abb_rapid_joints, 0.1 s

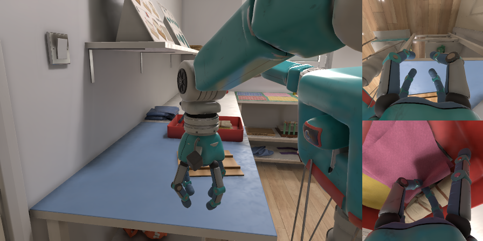R joints 93 84 -111 65 118 -69 85, 492 -606 43, 1 0 -100, -6 -100 0, 0, tips 0 -9 121, 84 0 118, 0 5 119, -76 0 122. L joints 119 67 -108 116 -68 69 105, 424 224 120, -1 1 -100, 74 67 0, 43, tips 0 29 123, 28 0 123, 0 -28 123, -28 0 123. Torso joints 297. Base. Camera 405 646 371, 12 -96 -24, -99 -13 0
T_ROB_R: MoveAbsJ [92.6,83.8,-110.8,64.5,118.0,-69.1,84.6], vmax, fine, tool0;
T_ROB_R: g_MoveTo 0.0;
T_ROB_R: Set_thumb [0.0,-8.7,120.5];
T_ROB_R: Set_index [83.5,0.0,118.5];
T_ROB_R: Set_middle [0.0,4.7,118.8];
T_ROB_R: Set_ring [-75.7,0.0,122.1];
T_ROB_L: MoveAbsJ [119.3,66.6,-108.1,115.8,-68.3,68.8,105.3], vmax, fine, tool0;
T_ROB_L: g_MoveTo 43.3;
T_ROB_L: Set_thumb [0.0,28.6,123.0];
T_ROB_L: Set_index [28.3,0.0,122.8];
T_ROB_L: Set_middle [0.0,-28.1,122.9];
T_ROB_L: Set_ring [-28.1,0.0,122.8];
Set_torso [297.0];
Set_base [0.0,0.0,0.0];

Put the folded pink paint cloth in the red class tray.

T_ROB_R: MoveAbsJ [91.9,83.5,-110.7,63.7,118.3,-68.9,83.9], vmax, fine, tool0;
T_ROB_R: Set_thumb [0.0,7.0,109.9];
T_ROB_R: Set_index [84.0,0.0,117.8];
T_ROB_R: Set_middle [0.0,-16.5,102.4];
T_ROB_R: Set_ring [-75.6,0.0,122.2];
T_ROB_L: g_MoveTo 44.1;
T_ROB_L: Set_thumb [0.0,29.1,123.2];
T_ROB_L: Set_index [28.3,0.0,122.7];
T_ROB_L: Set_middle [0.0,-29.2,122.8];
T_ROB_L: Set_ring [-28.4,0.0,122.9];
Set_base [0.1,0.0,0.0];
